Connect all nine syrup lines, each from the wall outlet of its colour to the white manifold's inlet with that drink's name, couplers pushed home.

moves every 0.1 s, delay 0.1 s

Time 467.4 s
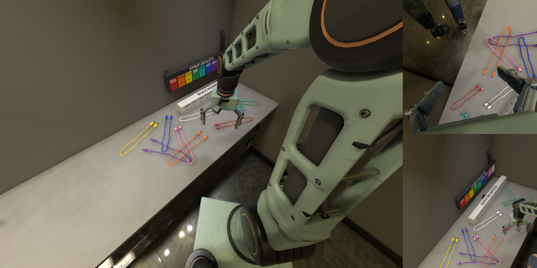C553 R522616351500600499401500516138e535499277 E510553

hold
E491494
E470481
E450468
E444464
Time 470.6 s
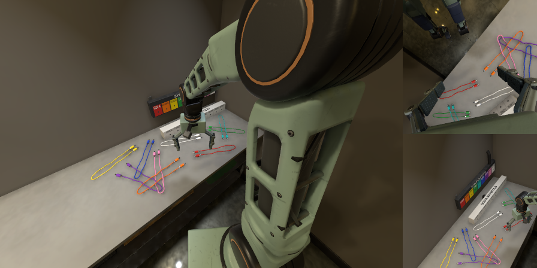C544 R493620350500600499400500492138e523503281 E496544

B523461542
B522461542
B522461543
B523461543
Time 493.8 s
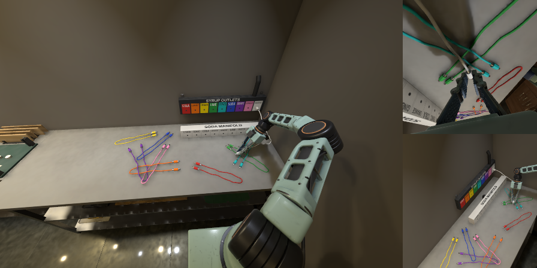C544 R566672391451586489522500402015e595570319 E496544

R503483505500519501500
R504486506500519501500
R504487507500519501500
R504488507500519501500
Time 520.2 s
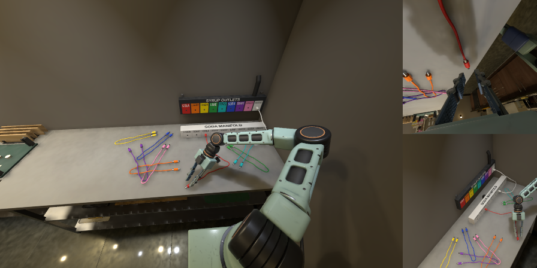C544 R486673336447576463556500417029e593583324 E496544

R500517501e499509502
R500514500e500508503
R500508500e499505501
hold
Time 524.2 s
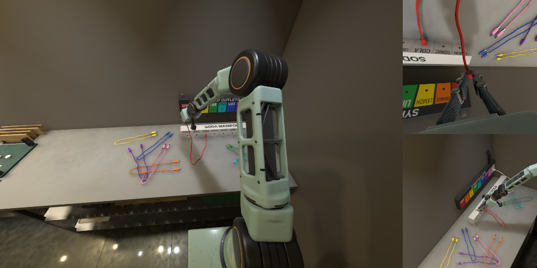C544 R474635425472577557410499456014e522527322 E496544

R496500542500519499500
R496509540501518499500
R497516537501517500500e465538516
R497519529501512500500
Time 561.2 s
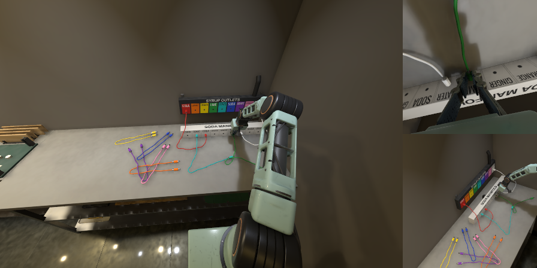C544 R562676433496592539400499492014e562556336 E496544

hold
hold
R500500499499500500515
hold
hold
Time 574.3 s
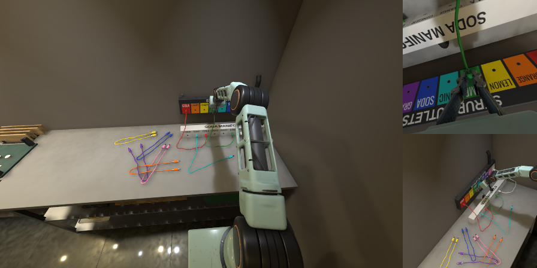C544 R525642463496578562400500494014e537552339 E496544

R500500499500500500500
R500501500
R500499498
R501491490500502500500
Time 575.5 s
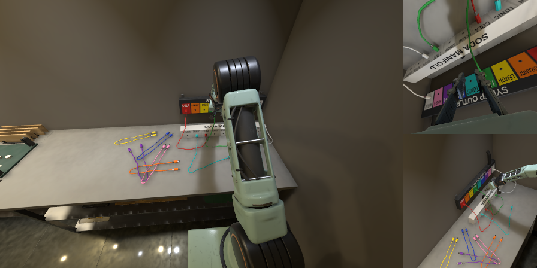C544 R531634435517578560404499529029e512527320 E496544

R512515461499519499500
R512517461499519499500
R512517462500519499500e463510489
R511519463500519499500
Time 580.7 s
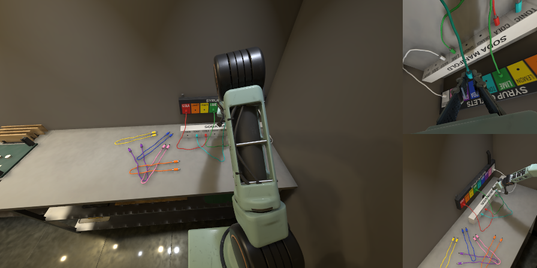C544 R543635433514577562402502521014e530526322 E496544

R495505544501483501500
R496514538500486501500
R497519529500490501500e535536519
R498517520501493501500
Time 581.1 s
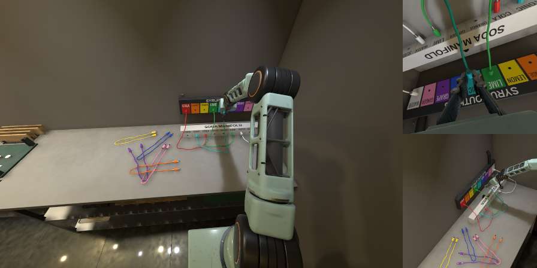C544 R541638451499577564400501498014e550541331 E496544

R498511510
hold
hold
hold
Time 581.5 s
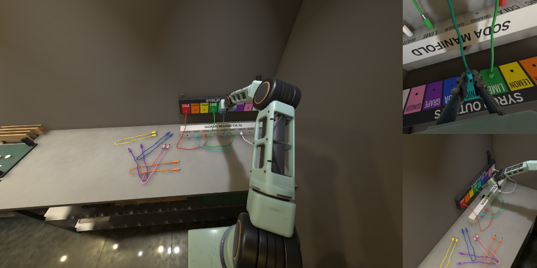C544 R541642455496576565400500494014e552545333 E496544

hold
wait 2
R499501500
hold
hold
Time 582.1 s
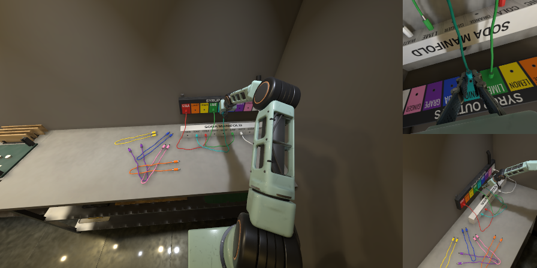C544 R541642455496576564400500494014e552545333 E496544

hold
R503500508499499500500
R506499515498498500500
R506500515
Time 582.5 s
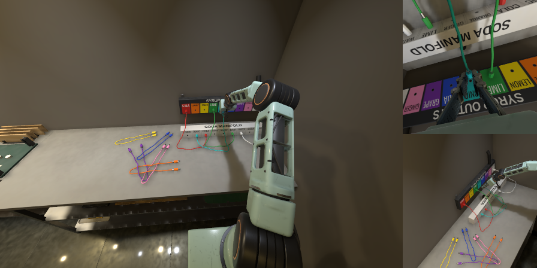C544 R542642458495578563400500492014e554549335 E496544

R501500511
R499499509
R499500510502500500500
R499499511
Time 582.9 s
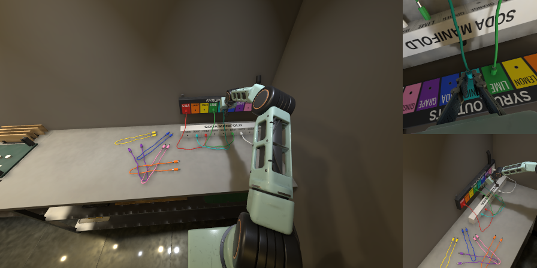C544 R542642462495577563400500492014e555554337 E496544

R498497512502500500500
R498496515503500500500
R498496515504500500500
R498496517505500501500
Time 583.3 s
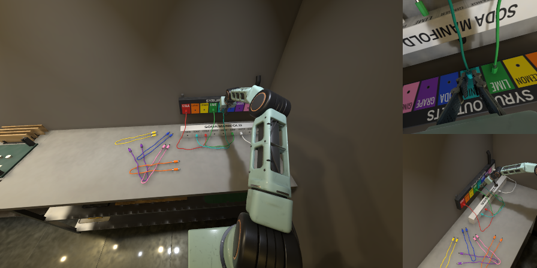C544 R542642465495578563400500492014e553557339 E496544

R498495518506500501500
R498495516
hold
hold
R498497515505500500500
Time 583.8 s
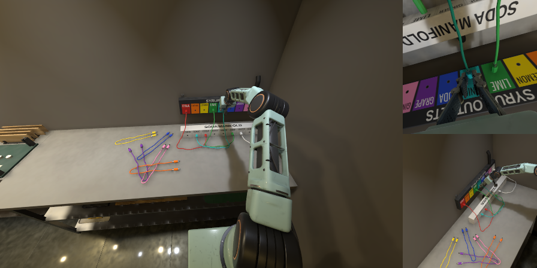C544 R542642466495577563400500492014e553558340 E496544

R498499513504500500500
R499499509502499500500
R499500504500499500500
R499500501500500500500
R499500499500500500500
R499500498
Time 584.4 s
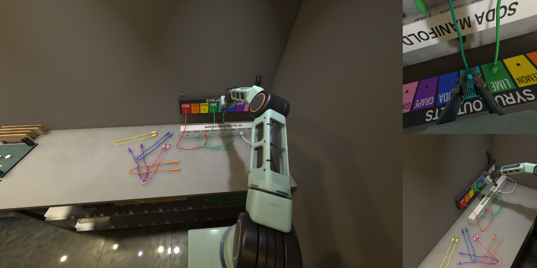C544 R542642465495578562400500492014e554557339 E496544

hold
hold
R500500498499500500515
hold
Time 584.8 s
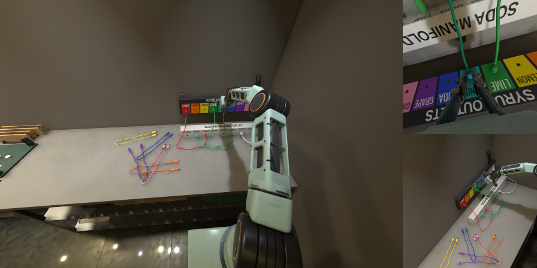C544 R542642465495578562400500492014e554557338 E496544

hold
hold
R500499499
R501491491500502500500
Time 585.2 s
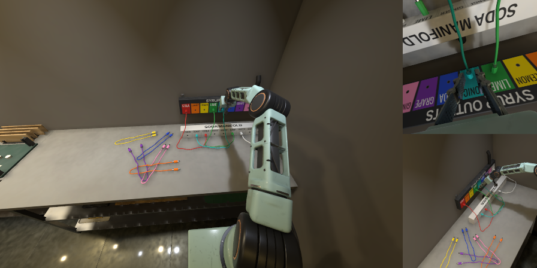C544 R542642464495578562400500492029e554556338 E496544

R500483481500504500500
R491479470500507500500
R480483463500512500500
R470490462500515500500
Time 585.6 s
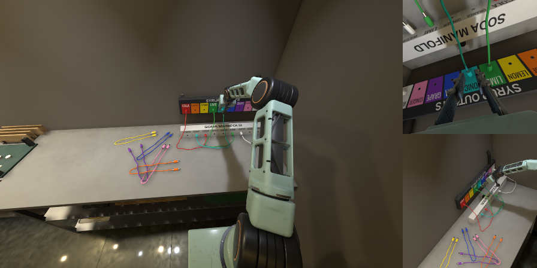C544 R538634453501578563400500503029e545539331 E496544

R464496463500517500500
R462500464500518500500
R460502465500519500500
R460506465499519500500e437497480
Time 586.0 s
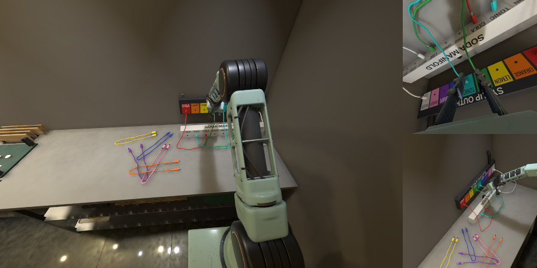C544 R522634437517578561404499528029e516528322 E496544

R460508465500518499500e444502481
R461511465500518499500e448506481
R461512465500518500500e454510483
R461513465500518500500e460513485
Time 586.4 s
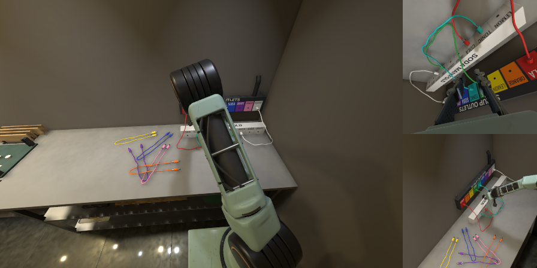C544 R505638421533578554415499553029e494530313 E496544

R462514465500518499500
R461514465500518499500
R461515465499518500500
R461516466499518500500
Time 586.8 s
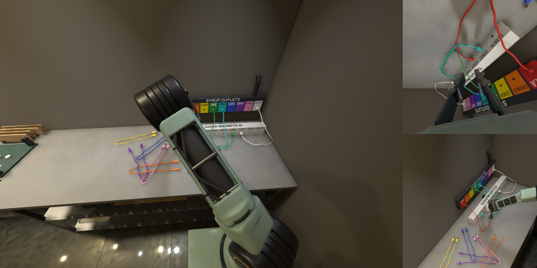C544 R489644406546577543432500573029e479537308 E496544

R463517467500517500500
R462519466500517500500
R462520466500518500500
R464522468500518500500
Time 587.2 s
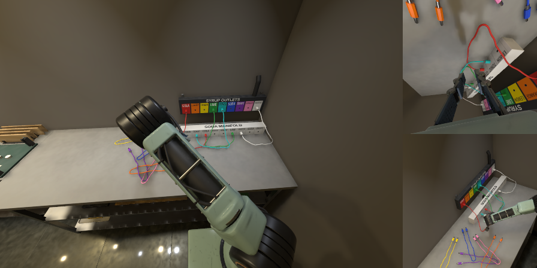C544 R472652391557577530454500589029e468549305 E496544

R466524469500517500500
R467525469499516500500
R469525472499515500500
R478523481500512500500
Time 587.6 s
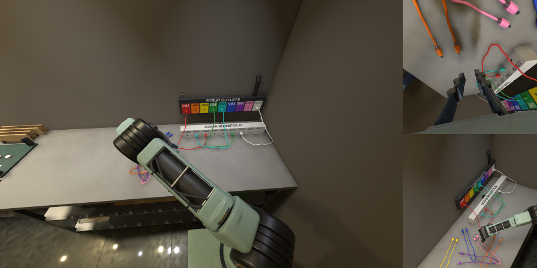C544 R458662378562577515477500597029e461565306 E496544

R488519489500508500500
R496510496500504500500
hold
hold
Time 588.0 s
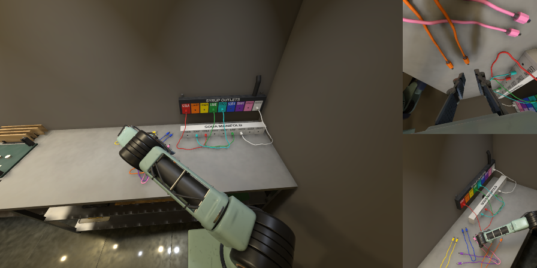C544 R455667375564576510485500599029e460572307 E496544

hold
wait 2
R500500501
hold
hold
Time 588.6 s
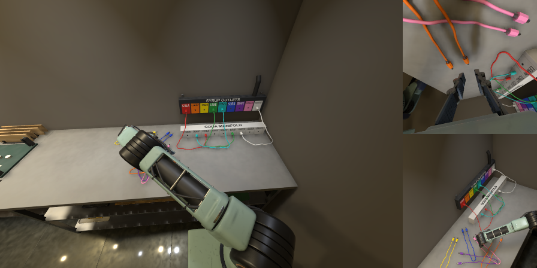C544 R455667375564576510485500599029e460572308 E496544

hold
R501512499500498500500
R501524498500497500500
R501527498500497500500
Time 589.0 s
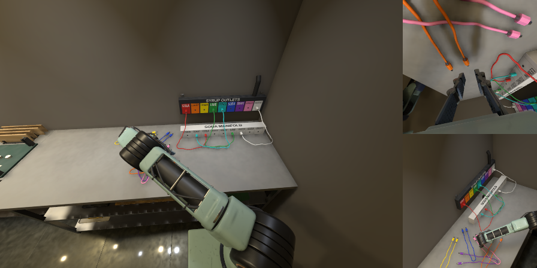C544 R455672375563576511482500598029e459574307 E496544

R501523499
R500519499
R500515500
R500508500
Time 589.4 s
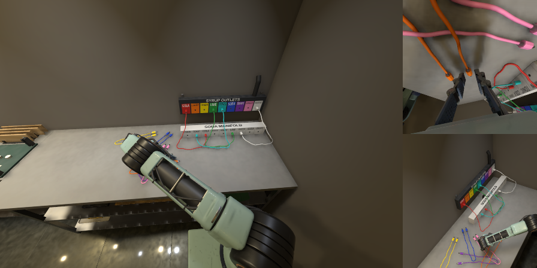C544 R455681374563576512481500598029e459580308 E496544

R500503500
hold
R500500500500500500470
hold
hold
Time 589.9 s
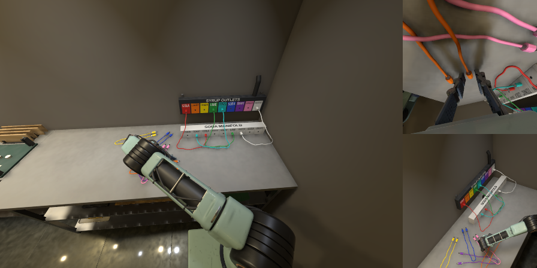C544 R455682374563576512481500598026e459581308 E496544

hold
hold
hold
hold
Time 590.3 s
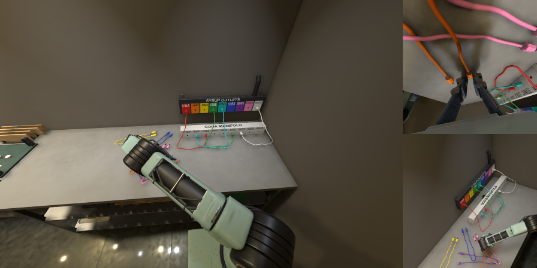C544 R455682374563576512481500598014e459580308 E496544

hold
R500487500500499500500
R499472500500498500500
R497459499499496502500
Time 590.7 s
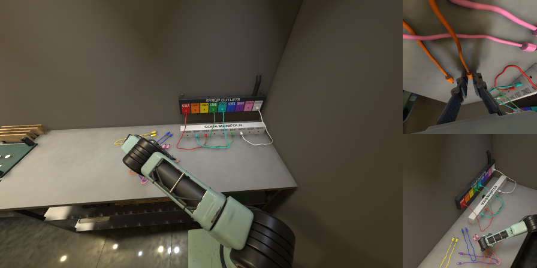C544 R456678374563577513480500598014e459575306 E496544

R495453498499493504500
R493448498498491506500
R491447498497491507500e516448489
R489448498497491507500e519453491
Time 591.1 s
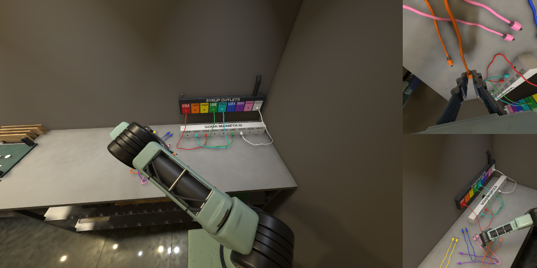C544 R453657374555581518469500595014e463552301 E496544

R489448498497490507500
R489447497496489507500
R490448498496490507500
R490448498496490507500
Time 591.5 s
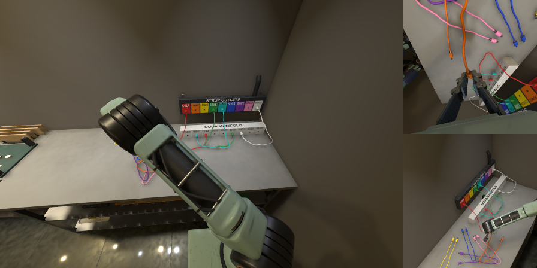C544 R448634373543588522454500589014e473534296 E496544

R489448498495490507500
R489447498495490507500
R489448498495490506500
R489447498495490506500
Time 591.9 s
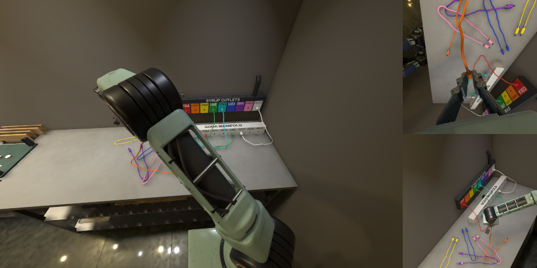C544 R443611372529593521441500581014e482524294 E496544

R489448497494490506500
R491447498494489506500
R492447498494489506500
R497447500494488506500
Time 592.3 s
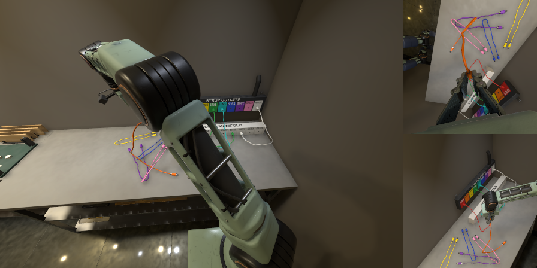C544 R438588371517597517429500570014e488521295 E496544

R505449503494487505500
R518454506495486503500
R530461509496485502500
R540472512497485501500
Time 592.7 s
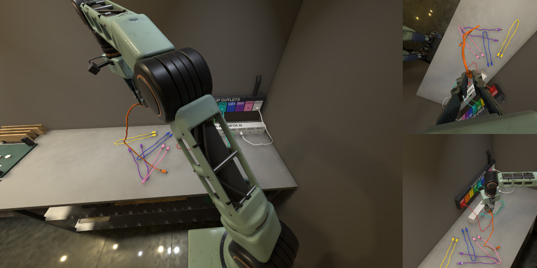C544 R443566373508599512416500554014e494519299 E496544

R547482514499486500500
R551491515500487499500
R551498516502489499500
R550505518503489499500
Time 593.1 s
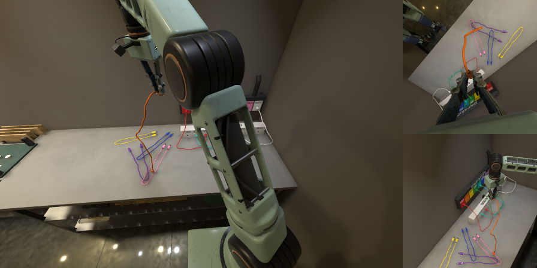C544 R463559379505599512407500536014e506513297 E496544

R549510521504489498500
R544516525505490498500
R538523529507491498500
R529530531509492498500
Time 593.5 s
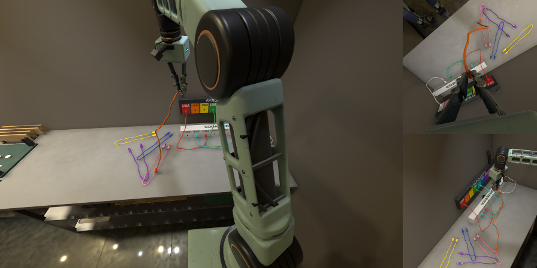C544 R483565389504598519402500521014e515509294 E496544

R521536532510492498500
R512539533510493498500
R506542534510495499500
R501543533510496499500
